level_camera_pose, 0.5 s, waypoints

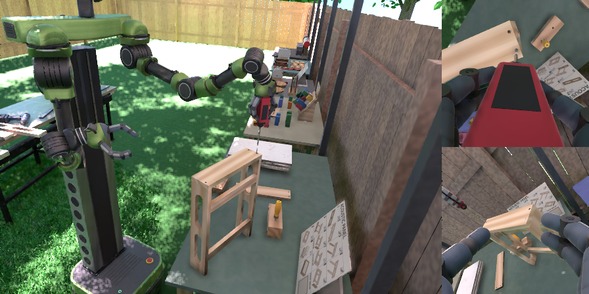R -283 471 899, 98 20 -5, -17 60 -78, 54, tips 0 -36 145, 12 35 146, -12 35 146. L 194 435 1140, -2 100 -1, 93 2 37, 35, tips 0 26 144, 12 -26 146, -12 -26 146. Base. Camera 1867, 3 46 89, 100 -6 0
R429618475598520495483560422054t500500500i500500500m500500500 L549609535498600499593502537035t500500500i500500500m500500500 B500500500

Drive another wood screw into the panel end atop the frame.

R429618475598520495483560422055 L548614535499600499593501536020t500460479i500534486m500535485
